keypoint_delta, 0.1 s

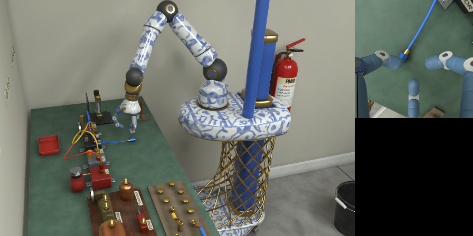R -204 866 1457, -15 99 -9, -51 0 86, 38, tips 0 -27 132, 23 14 133, -24 14 133. Base. Camera 1750, 1 48 88, 100 -2 0

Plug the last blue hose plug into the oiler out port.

R497505491524503519530503512t500500500i500500500m500500500 B500500500
